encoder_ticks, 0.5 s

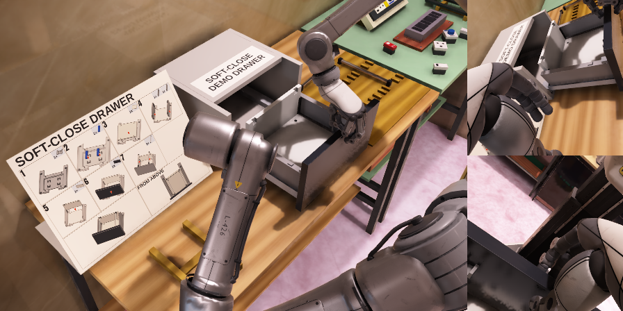R joints 97 52 -114 100 -46 76 45, 446 -158 179, 0 2 -100, -100 1 0, 25, tips 15 30 134, 25 71 135, 6 71 135, -11 44 67. L joints 32 46 -10 139 73 -97 12, 503 194 263, 0 0 -100, -56 83 0, 46, tips 13 -20 134, 25 -82 136, 6 -82 135, -11 -82 131. Torso joints 778. Base. Camera 66 667 976, 47 -52 -71, -74 -67 0
3149,2637,749,3187,1527,2913,2564,25,15,30,134,25,71,135,6,71,135,-11,44,67,2411,2566,1933,3633,2882,945,2185,46,13,-20,134,25,-82,136,6,-82,135,-11,-82,131,778,0,0,2048

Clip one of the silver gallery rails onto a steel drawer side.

3206,2669,751,3186,1552,2986,2532,25,16,30,134,25,71,135,7,71,135,-11,44,72,2413,2566,1933,3632,2882,944,2186,46,14,-19,134,25,-82,136,6,-82,135,-11,-82,131,778,0,0,2048
